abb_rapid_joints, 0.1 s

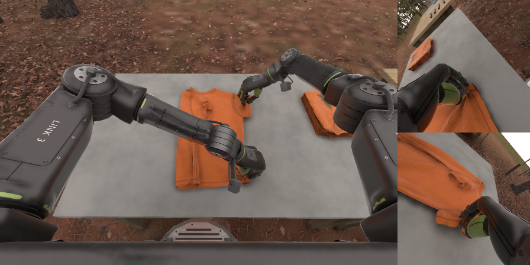R joints 80 25 -100 35 135 -65 -82, 620 -208 45, -1 0 -100, 20 98 0, 0, tips 16 45 122, 22 58 126, 4 56 124, -13 50 122, -28 53 109. L joints 85 3 -113 103 59 -35 30, 307 -158 29, 1 1 -100, -7 100 1, 0, tips 16 -49 121, 23 -60 126, 3 -52 124, -12 -50 122, -28 -52 110. Torso joints 395. Base. Head 0 55. Camera 96 -2 573, 57 0 -82, 0 -100 0
T_ROB_R: MoveAbsJ [80.2,25.4,-100.1,34.7,134.9,-65.4,-82.4], vmax, fine, tool0;
T_ROB_R: g_MoveTo 0.0;
T_ROB_R: Set_thumb [16.3,45.1,121.9];
T_ROB_R: Set_index [21.9,58.1,126.1];
T_ROB_R: Set_middle [3.5,55.6,124.5];
T_ROB_R: Set_ring [-13.0,50.3,121.8];
T_ROB_R: Set_little [-28.0,52.5,109.3];
T_ROB_L: MoveAbsJ [84.7,2.7,-113.1,103.3,59.5,-35.1,30.4], vmax, fine, tool0;
T_ROB_L: g_MoveTo 0.0;
T_ROB_L: Set_thumb [16.3,-48.5,120.9];
T_ROB_L: Set_index [22.7,-59.6,126.1];
T_ROB_L: Set_middle [2.9,-52.3,123.5];
T_ROB_L: Set_ring [-12.4,-50.4,122.0];
T_ROB_L: Set_little [-27.8,-52.4,109.5];
Set_torso [394.6];
Set_base [0.0,0.0,0.0];
Set_head [0.0,54.9];

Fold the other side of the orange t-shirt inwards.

T_ROB_R: MoveAbsJ [81.3,25.7,-99.8,36.8,134.5,-65.2,-80.4], vmax, fine, tool0;
T_ROB_R: Set_thumb [21.3,80.8,98.8];
T_ROB_R: Set_index [19.0,30.7,112.8];
T_ROB_R: Set_middle [4.3,45.3,119.1];
T_ROB_R: Set_ring [-13.0,50.1,121.8];
T_ROB_R: Set_little [-27.8,53.2,109.3];
T_ROB_L: MoveAbsJ [85.8,3.3,-113.0,104.1,60.9,-34.9,29.5], vmax, fine, tool0;
T_ROB_L: Set_thumb [21.3,-80.5,99.9];
T_ROB_L: Set_index [19.3,-32.9,113.8];
T_ROB_L: Set_middle [4.6,-42.8,118.6];
T_ROB_L: Set_ring [-12.4,-50.0,122.0];
T_ROB_L: Set_little [-27.7,-52.3,109.5];
Set_base [-0.1,0.0,0.0];
